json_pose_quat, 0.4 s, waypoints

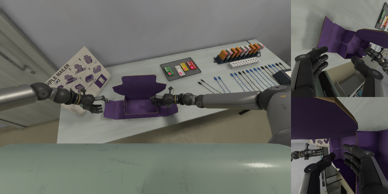R 498 -51 105, 22 89 -41, 7 -43 -90, 20, tips 0 -20 145, 23 17 147, 0 18 146, -23 19 147. L 433 267 152, 18 -57 -80, 33 -74 59, 61, tips 0 41 145, 23 -38 147, 0 -38 147, -23 -38 147. Base. Head 0 60. Camera 117 1 801, 50 0 -87, 0 -100 0
{"right": {"position": [0.498, -0.051, 0.105], "rotation": [0.532, -0.839, 0.030, -0.110], "gripper": 0.020, "thumb": [0.000, -0.020, 0.145], "index": [0.023, 0.017, 0.147], "middle": [0.000, 0.018, 0.146], "ring": [-0.023, 0.019, 0.147]}, "left": {"position": [0.433, 0.267, 0.152], "rotation": [0.312, 0.931, 0.187, 0.034], "gripper": 0.061, "thumb": [0.000, 0.041, 0.145], "index": [0.023, -0.038, 0.147], "middle": [0.000, -0.038, 0.147], "ring": [-0.023, -0.038, 0.147]}, "base": [0.000, 0.000, 0.000], "head": [0.000, 1.048]}

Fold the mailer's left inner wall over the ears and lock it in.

{"right": {"position": [0.497, -0.053, 0.093], "rotation": [0.537, -0.837, 0.035, -0.101], "index": [0.023, 0.043, 0.150], "middle": [0.000, 0.018, 0.147], "ring": [-0.023, 0.022, 0.148]}, "left": {"position": [0.430, 0.275, 0.126], "rotation": [0.341, 0.939, 0.041, 0.015], "gripper": 0.078, "thumb": [0.000, 0.051, 0.145], "index": [0.023, -0.049, 0.147], "middle": [0.000, -0.048, 0.147], "ring": [-0.023, -0.049, 0.147]}, "head": [0.003, 1.046]}
